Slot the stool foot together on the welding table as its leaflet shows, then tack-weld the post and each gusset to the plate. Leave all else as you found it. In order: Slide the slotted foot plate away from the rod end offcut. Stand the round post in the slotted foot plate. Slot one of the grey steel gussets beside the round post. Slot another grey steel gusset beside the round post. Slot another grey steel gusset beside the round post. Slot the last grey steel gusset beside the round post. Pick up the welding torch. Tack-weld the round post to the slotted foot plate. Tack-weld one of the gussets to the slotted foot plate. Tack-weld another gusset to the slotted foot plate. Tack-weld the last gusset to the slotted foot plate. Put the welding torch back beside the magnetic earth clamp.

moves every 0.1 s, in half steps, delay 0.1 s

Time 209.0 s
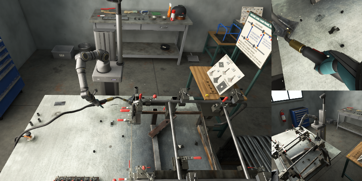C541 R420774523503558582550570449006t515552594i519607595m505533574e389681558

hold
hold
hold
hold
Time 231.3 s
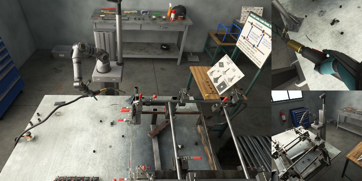C541 R405763542507555583546573449013t514551595i519620583m505533574e384666573

R540506567494510498500
R550506563494510500500
R553508560494510500500e506474529
R558508555492510500500e508478523
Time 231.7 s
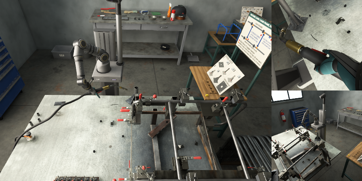C541 R410764552508556583546571447013t514551595i519620583m505533574e384661577

R563510548492510500500
R569508534492510500500
R573508516492510500500
R576508504492510500500
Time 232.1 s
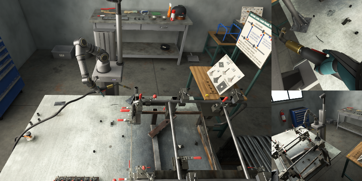C541 R419766558510557581546570445014t514550595i519620583m505533574e385659579

R576508496492510500500
R570506496492510500500
R557504499
R542502500494510500500
